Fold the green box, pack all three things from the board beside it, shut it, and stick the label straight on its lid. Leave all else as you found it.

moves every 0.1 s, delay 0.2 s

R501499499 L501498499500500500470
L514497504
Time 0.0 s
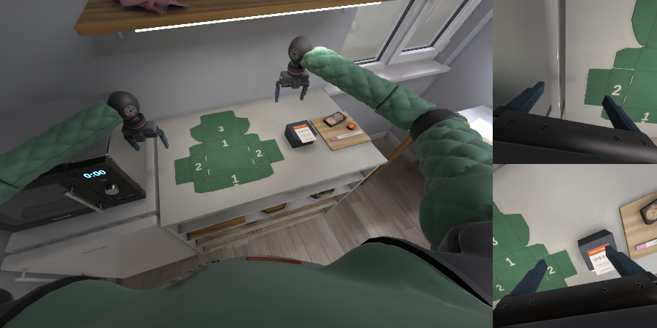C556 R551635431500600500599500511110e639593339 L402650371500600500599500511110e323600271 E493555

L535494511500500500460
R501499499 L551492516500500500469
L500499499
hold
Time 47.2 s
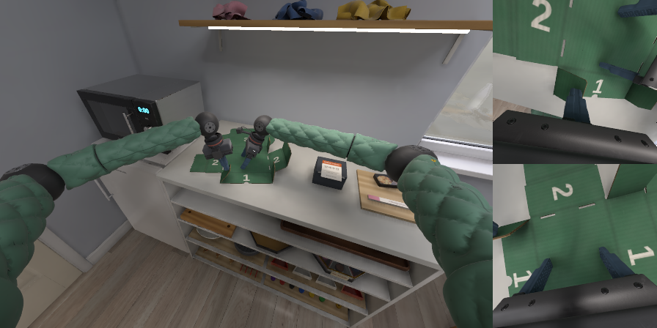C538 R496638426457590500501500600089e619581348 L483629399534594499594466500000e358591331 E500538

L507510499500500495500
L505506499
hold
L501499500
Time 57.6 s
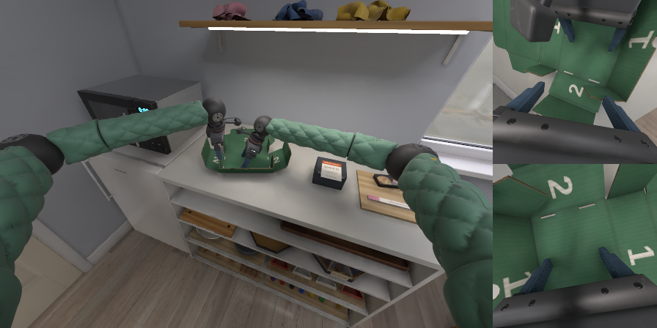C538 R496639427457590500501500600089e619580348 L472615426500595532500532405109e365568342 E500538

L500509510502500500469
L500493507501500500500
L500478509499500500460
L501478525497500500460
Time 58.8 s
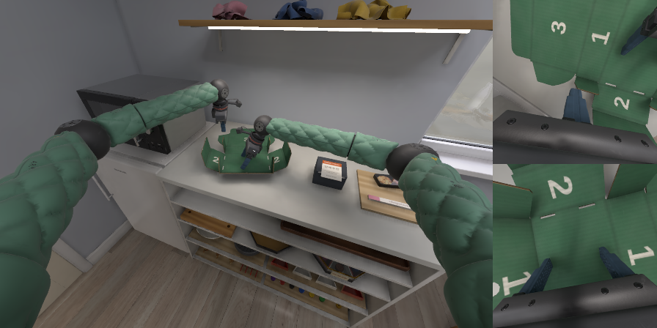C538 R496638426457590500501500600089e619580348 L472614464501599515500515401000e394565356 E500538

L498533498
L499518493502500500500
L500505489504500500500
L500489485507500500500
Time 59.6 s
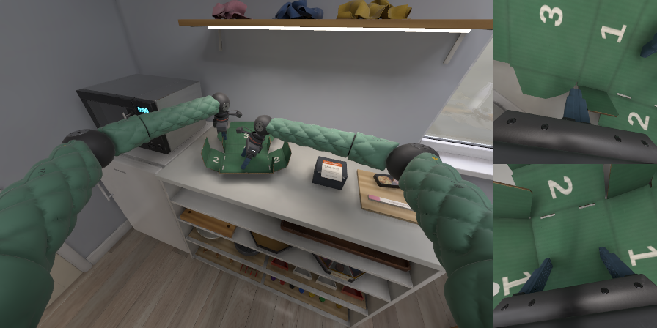C538 R496638425457590500501500600089e619580347 L472625460500597525500525403000e385569352 E500538

L500490466508500500500
L501496465508500500500
L501501466506500500500
L501507469
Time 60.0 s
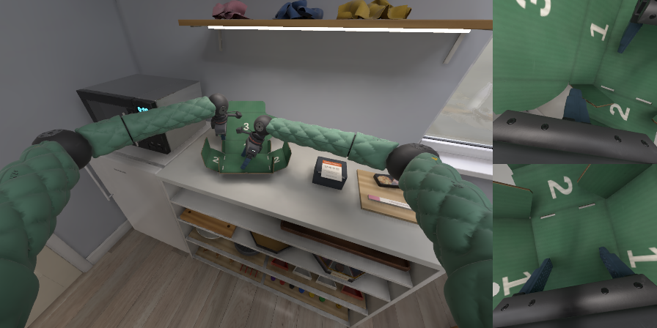C538 R496638426457590500501500600089e619580347 L472619448500592538500538408000e373569346 E500538

L500510473499500500500e493505495
L500509484
L501506494
L501505498
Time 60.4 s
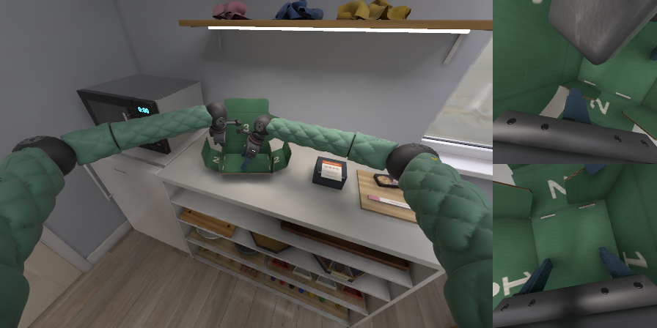C538 R496638426457590500501500600089e619580348 L472622437500591542500542409000e367570343 E500538

L501504498
hold
hold
R507492499502500495497
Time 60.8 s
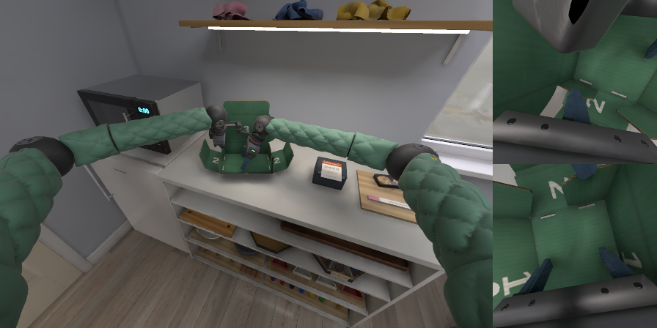C538 R496638426457590500501500600089e619580348 L472622437500591542500542409000e367571343 E500538

R514474499503500491493
R517457499504500490500
R519453497504501489496
R525458490505501489500e509468499
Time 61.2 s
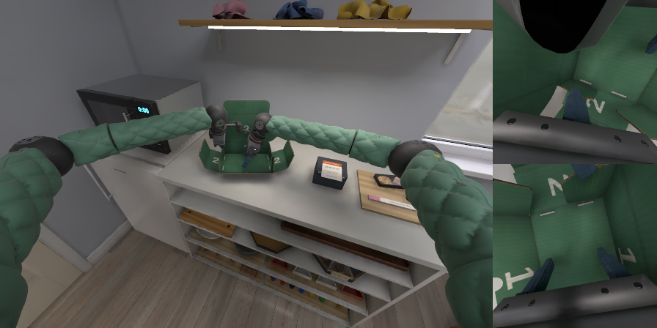C538 R500632426464593503501498600082e621572347 L472622436500591541500541409000e367570342 E500538

R532468483505501489496e516472494
R539478477504501489500e524478488
R541485472504501489496e525485486
R539490469504501490500e525487485
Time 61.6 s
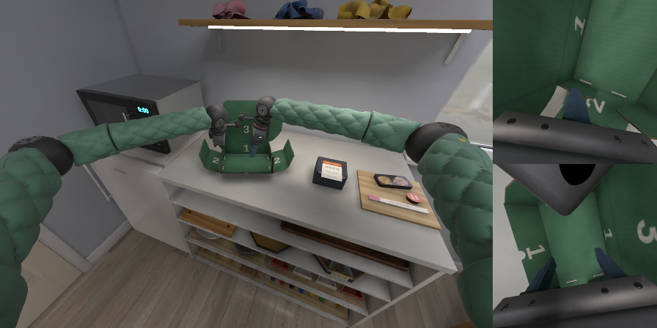C538 R511617421479597510502490600074e630560344 L472622436500591542500542409000e367570342 E500538

R534493467503500490497
R528501466503500490500
R519510471503501491500
R511520483
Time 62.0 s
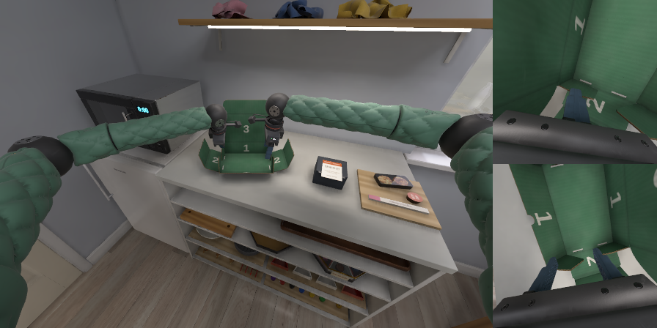C538 R526613408493599515501485599067e640553337 L472622436500591542500542409000e367570342 E500538

R504522499
R500511515e489506508
R499498527
R499491532
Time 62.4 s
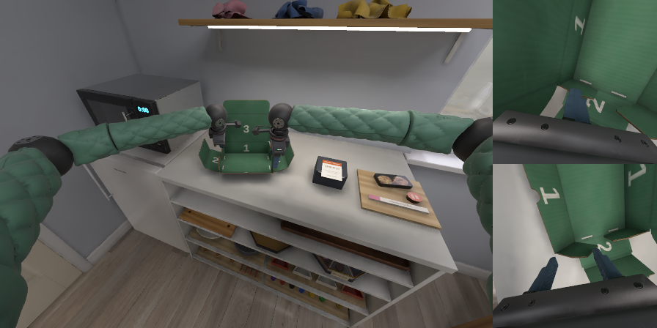C538 R530621404500598517501483598067e641556336 L472622436500591541500541409000e367570342 E500538

R499496530
R500502528498500500500
R500507526496500500500
R500511522493500500500
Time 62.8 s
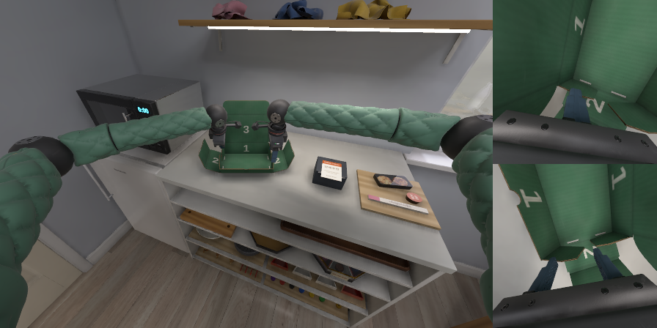C538 R530619417500599517501483599067e636556340 L472622436500591541500541409000e367570342 E500538

R500513517491500500500
R500513510491500500500e478508513
R500511504493500500500 L500501499499499500500
R500509502 L499492495497493498500
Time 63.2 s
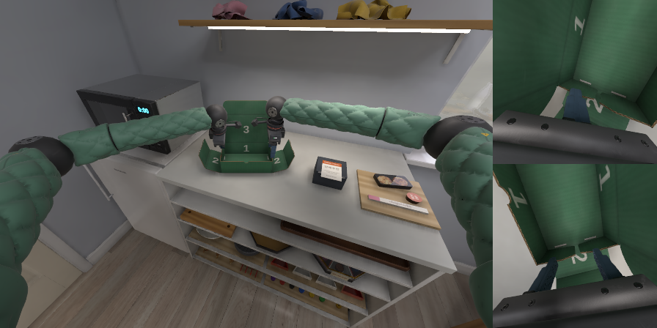C538 R530623425500600504501496600068e629558345 L472622436500591541500541409000e367570342 E500538

L498482492494487495500
L498473491493483493500
L496472491493483494500
L494474492494483494500
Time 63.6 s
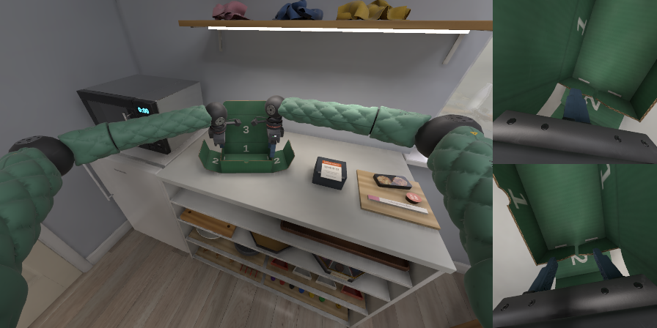C538 R530623426500600499500501600068e628558346 L471618434499593536513536408000e367569343 E500538

L490478492494483494500
L486482492493482494500
L482486493493483494500
L479490494494483493500e491500494
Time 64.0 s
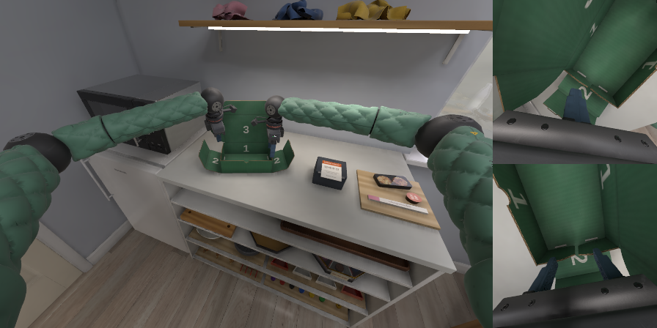C538 R530623426500600500501500600068e628558346 L468608431500596528539526411000e365567342 E500538

L475493495494483493500
L473495495494483494500
L472498495493483494500
L474499495493483494500
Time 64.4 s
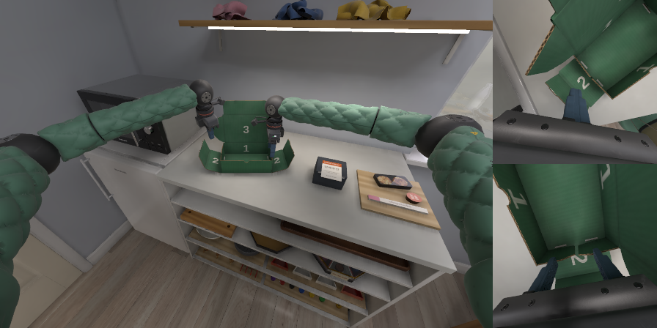C538 R530623426500600500501500600068e628558346 L459605429503598519561513422000e359567338 E500538

L474501496494482494500
L478505496494482494500
L480509496494483494500
L485514497494484494500
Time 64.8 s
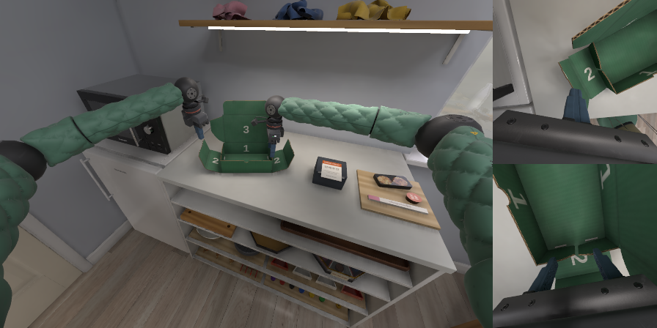C538 R530623426500600500501500600068e628558346 L448605427508599512580500440000e353570332 E500538

L487519498493483494500e496513494
L490522498493482494500e498513496
L492524498494483494500e498515495
L493526498494483494500e499518495
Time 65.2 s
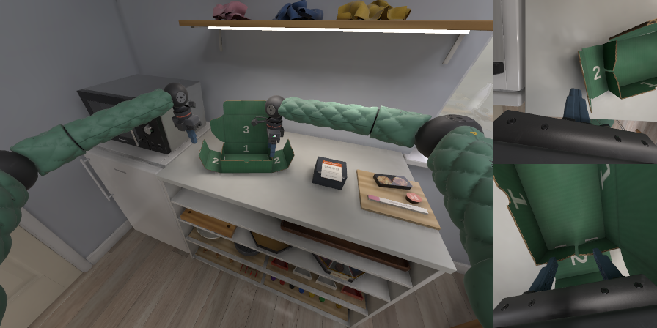C538 R530623426500600500501500600067e628558346 L441612426515599505591488461000e350574329 E500538

L493526499494483493500e499517495
L493527499494483494500
L493525499494484494500
L496516498496489496500
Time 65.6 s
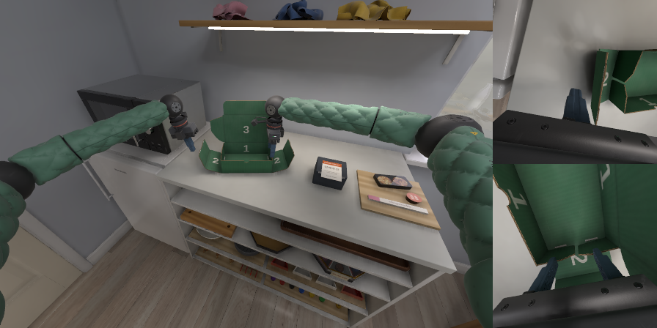C538 R530623426500600500501500600067e628558346 L438623426524597501596477486000e347580325 E500538

hold
hold
L502498500
L504500500
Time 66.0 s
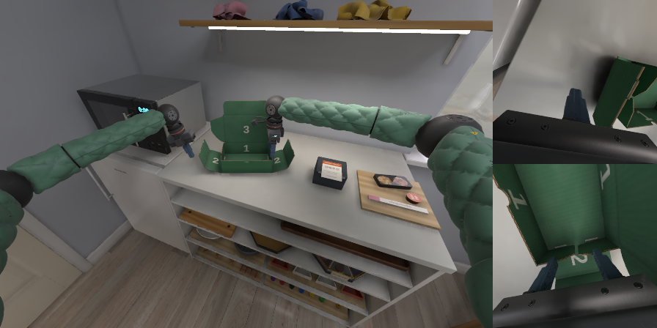C538 R530623426500600500501500600067e628558346 L436629426528596500596472500000e347583323 E500538

L517507500500500495500
L530513501500499490500
L531508501500499489500
L523496500501500493500
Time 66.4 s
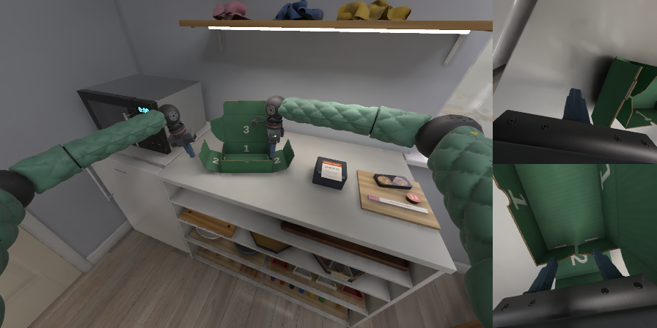C538 R530623426500600500501500600067e628558346 L440631426532595500595468500000e349587324 E500538

L519482499
L520475499500500499500e512494513
L524473500500500498500e514493515
L529475500500500495510e515497514
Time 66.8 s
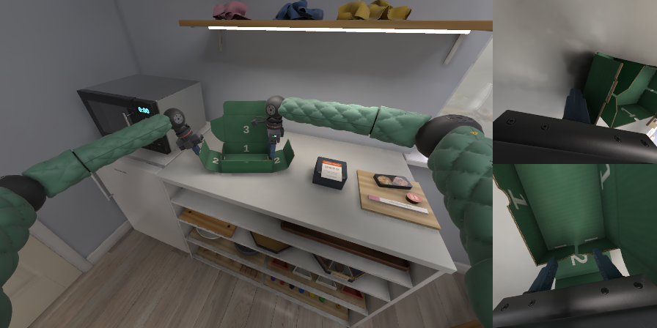C538 R530623426500600500501500600068e628558346 L451627426541591500591459500000e351587327 E500538

L531481499500500491509
L531488499500500488528
L529497499500500486500
L526504500500500487532
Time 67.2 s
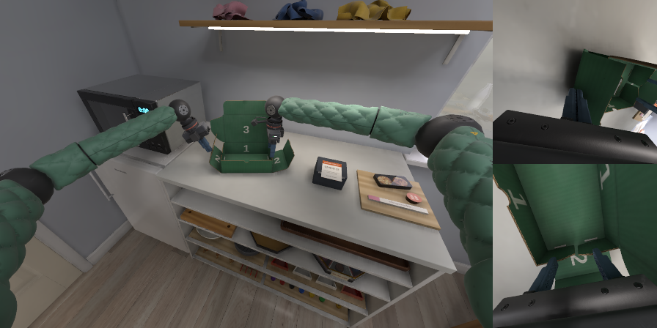C538 R530624426500600500501500600067e628558346 L461620426548588500588452500008e355588330 E500538

L524506500500500494500
L522504499500500504505
R501508499 L518501499500500513500
L513500499500500518500
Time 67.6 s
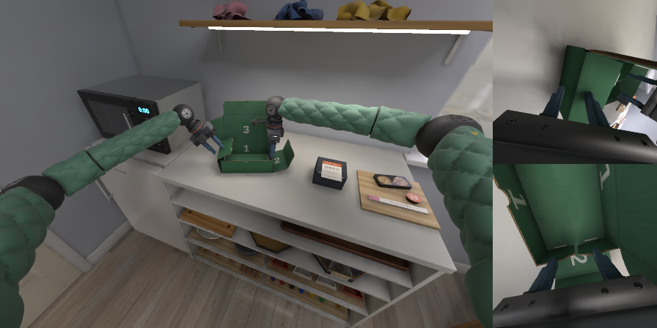C538 R530624426500600500501500600067e628558346 L472621426559581500581441501045e359593331 E500538

L509503499500500520500
L506507499500500521500e524480522
L503511500500500520500e525483521
L501512500500500521497e526484520
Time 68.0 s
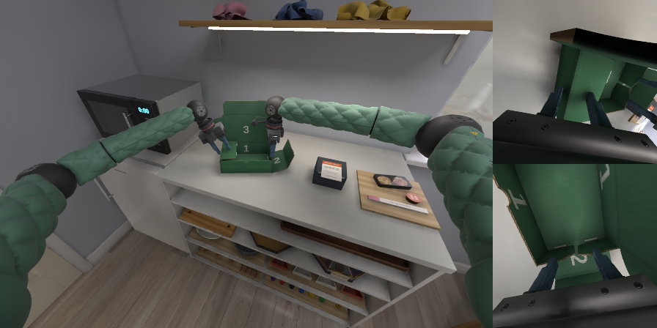C538 R530624426500600500501500600067e628558346 L476623426537593500593463501045e367585339 E500538

L501515499500500521500
L500516501501500520500
L499518509506500513500
L498515516513500506492
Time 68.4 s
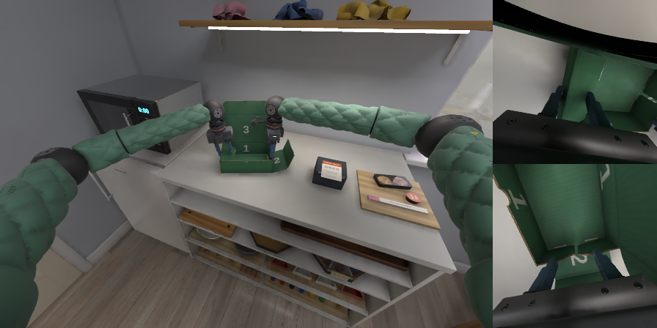C538 R530623426500600500501500600067e628558346 L476628427509600500600491500042e375578346 E500538

L495509513517500502500
L495504505518500500488
L493500500518500500500e482503489
L494500499518500500490e484503490
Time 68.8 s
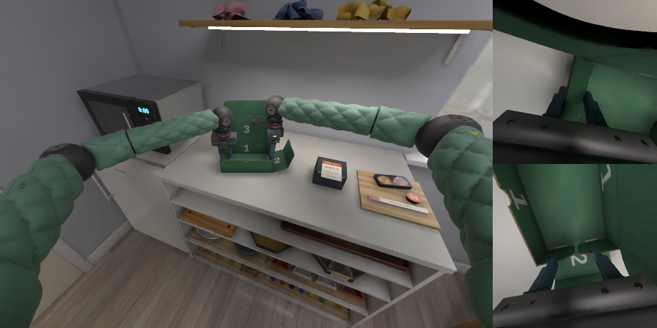C538 R530623426500600500501500600067e628558346 L475633431499598518600501500030e373579345 E500538

L493500499518499500490e484505489
L494500499518499500490
L495500499518500500490
L497500499516500500492
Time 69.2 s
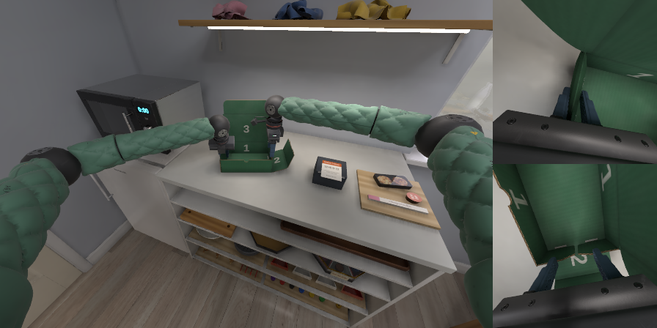C538 R530623426499600500500500600067e628558346 L473633431500591542600500501018e366579340 E500538

L498500499510500501493
hold
hold
L499500499500499500500
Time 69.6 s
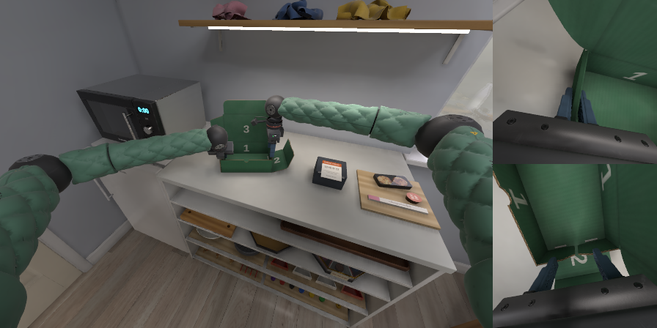C538 R530623426500600500500500600067e628558346 L473633431500581559600500500011e363582337 E500538

L499500499500499500496
hold
hold
L500500499500499500497
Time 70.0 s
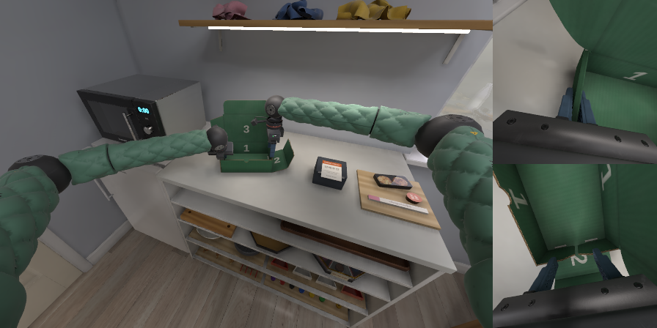C538 R530623426500600500500500600067e628558346 L473633431500581559600500500010e362582337 E500538

hold
L500503499
L500507499
L500512499
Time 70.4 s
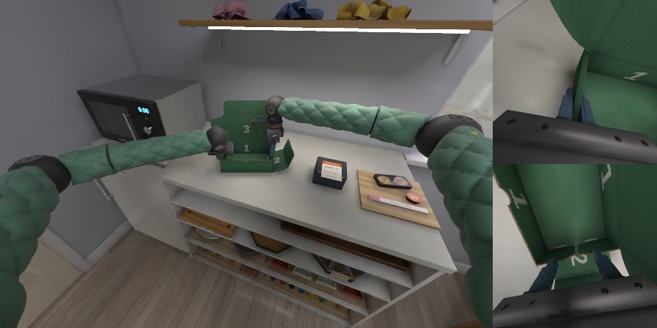C538 R530623426500600500500500600067e628558346 L473633431500581559600500500009e362582337 E500538

L500517499
L500520499e506509502
L500521499
L500524500
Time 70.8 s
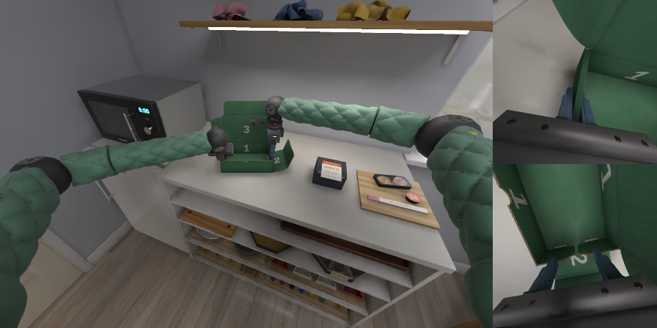C538 R530624427500600500500500600067e627558347 L472635432500580560600500500009e363583338 E500538

L500526500
hold
L500523501501500500503
hold
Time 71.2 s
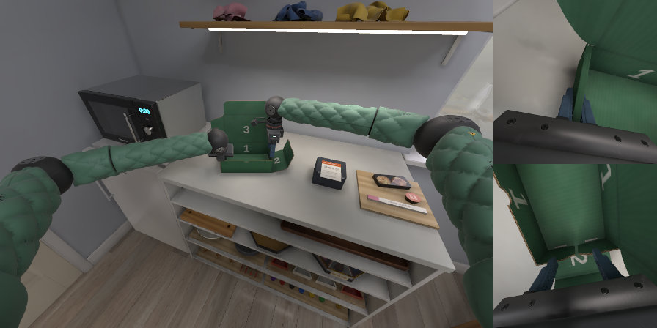C538 R530624428500600500500500600067e627559348 L472636432500582557600500500010e363583339 E500538

hold
hold
hold
hold
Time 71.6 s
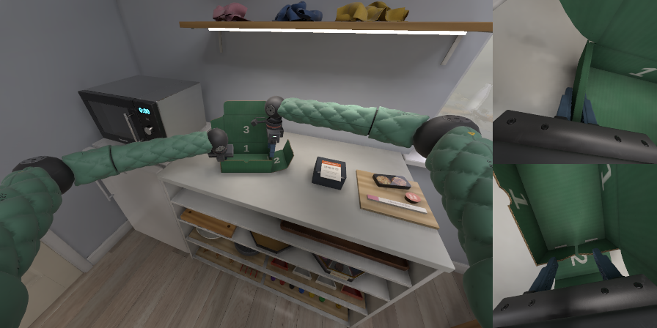C538 R530624428500600500500500600067e627559348 L472637432500584554600499500013e364583339 E500538

hold
R502496500499508501491 L499508504507499501496
R503483502498516502481 L499499504
R504472503498519502500 L500498503
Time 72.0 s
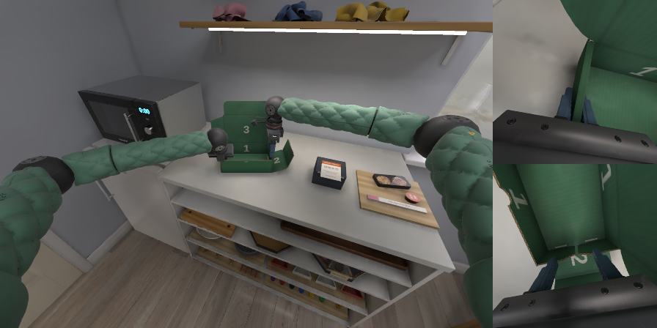C538 R530623428499600499504501600067e627558347 L473637432501584554600499500011e364583339 E500538

R504465501498520503488 L500499502
R507467499498520503500e502489499 L500500499506500500497e502507499
R511473498497519503490 Le503503501
R516481499497519503500
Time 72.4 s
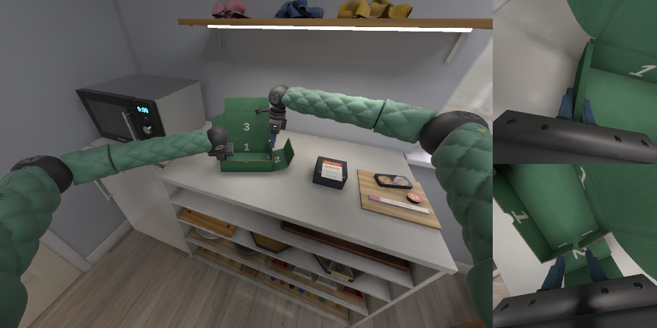C538 R532611427495600497532505595039e630554344 L473635430500583556600500500009e363582337 E500538

R521487499497519503491 L500502500
R526492498497519503500
R529495497497520502490
R530497496497520502500e516504489
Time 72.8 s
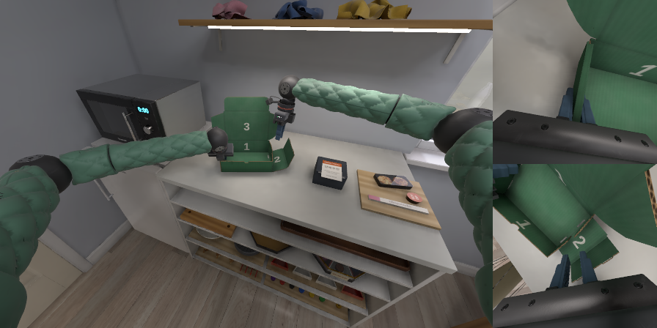C538 R540605427489599494556511582020e636552340 L472635431500582557600500500009e363582337 E500538

R530498496497519503490e516503488 Le503504501
R528501497498519503500e515506489
R525507497497519503500e512510491
R521511498497520503500e510510492
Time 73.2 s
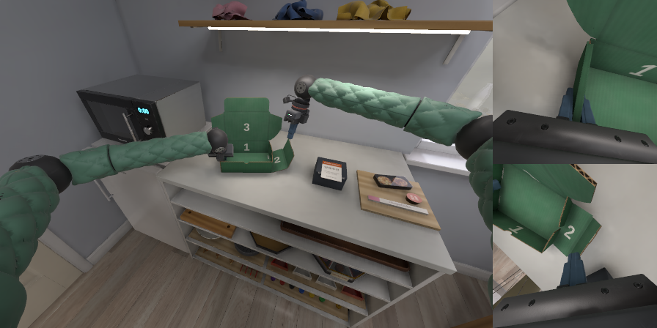C538 R553605426484599494576516563000e645553334 L472635431500582557600500500009e362581337 E500538

R517517499497519502500
R514522499497519502500
R511526499498519503500
R510528499498519503500
